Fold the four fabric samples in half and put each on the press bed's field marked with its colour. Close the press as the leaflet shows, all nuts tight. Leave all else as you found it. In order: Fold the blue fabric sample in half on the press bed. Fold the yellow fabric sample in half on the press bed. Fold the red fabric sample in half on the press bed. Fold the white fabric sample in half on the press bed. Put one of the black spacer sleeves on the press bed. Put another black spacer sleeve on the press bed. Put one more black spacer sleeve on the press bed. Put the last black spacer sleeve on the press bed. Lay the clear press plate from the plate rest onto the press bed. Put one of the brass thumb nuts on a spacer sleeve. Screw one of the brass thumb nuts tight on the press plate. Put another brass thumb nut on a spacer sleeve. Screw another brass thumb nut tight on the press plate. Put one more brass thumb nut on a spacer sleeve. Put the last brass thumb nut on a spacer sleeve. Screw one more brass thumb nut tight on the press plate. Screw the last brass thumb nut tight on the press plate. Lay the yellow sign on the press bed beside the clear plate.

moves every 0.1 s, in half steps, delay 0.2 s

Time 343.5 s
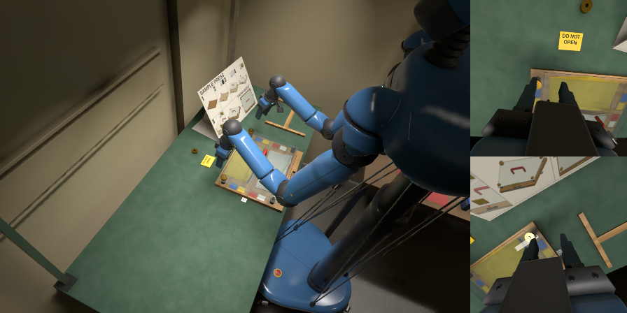C549 R555739535481597517572502569045e623707476 L501741455488598513556496583046e562710392

R560482551513496510500 L505484563504530507500
R560484551512498511500 L508486566504530507500
R560488551512498511500 L509488568505528506500
R560492551512496508500 L511492566504526505500
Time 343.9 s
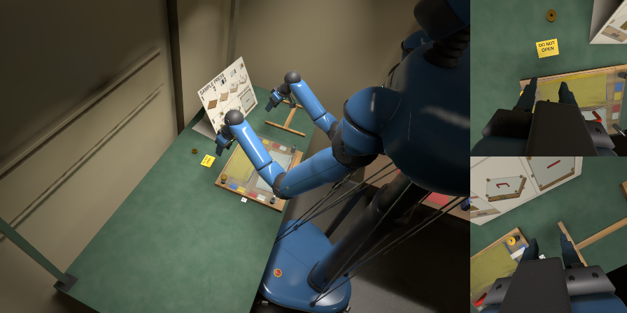C549 R567735545473593524571502571045e632710475 L502738467486597517572498570046e559707399

R554494546511496507500 L511494561504522505500
R545496538508498506500 L510496554504518505500
R534496529507500505500 L509498539503514503500
R524498519504500502500 L506498526503510503500
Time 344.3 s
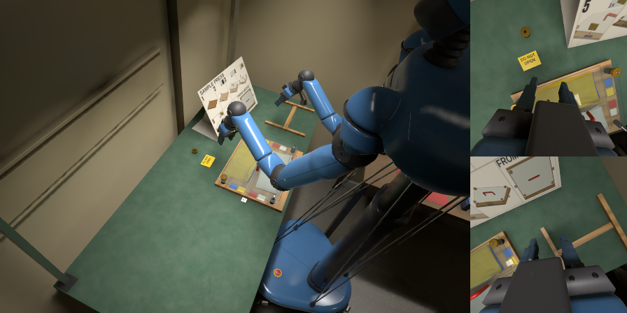C549 R580734556467589531569501573045e638711475 L505737482486596523583499555046e557704405

R512500508 L503498513501506502500
R504500502
hold
hold
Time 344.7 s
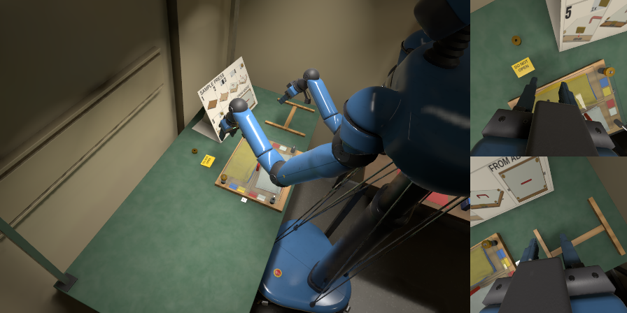C549 R582734558466588532569500573045e639711475 L506736484486596524585500552046e557703407

hold
B500500501
B503498509
L500500500 B509496523
B515494538
R495502504500500500500 B520492550
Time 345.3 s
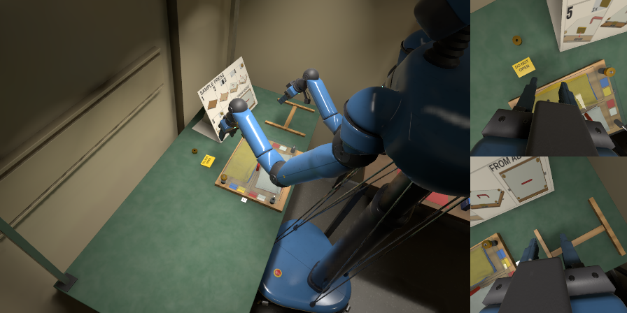C549 R579733557465588532567500574045e635711477 L504736483485596524584500554046e556703407

B524490560
B526489566
B526489567
B525490564
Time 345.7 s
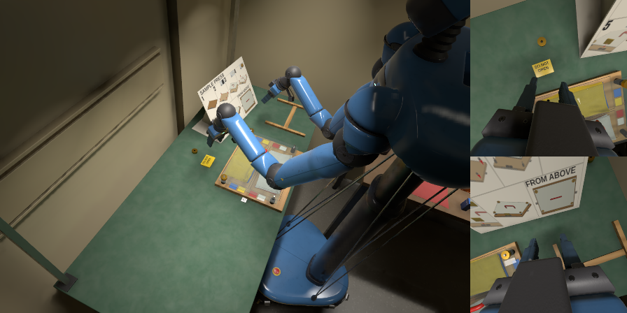C549 R548734556460588525554500584045e616711485 L486737470482596521574500567046e551703403

B522491558
B517492547
B512494533
B507497517
